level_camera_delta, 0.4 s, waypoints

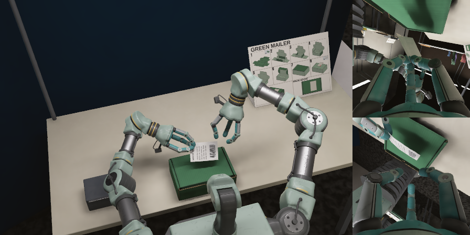R 132 1171 1066, -29 91 -30, 94 33 9, 40, tips 0 -28 146, 24 14 147, -24 14 146. L 6 1226 1072, 91 34 -25, -4 66 75, 0, tips 0 6 145, 5 -4 145, -5 -4 146. Base. Camera 1409, -3 70 71, 100 4 0

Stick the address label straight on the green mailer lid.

R476480519520464492501t500500500i501500500m500500500 L499498499498501499534t500476482i471519472m530519471 B500500500
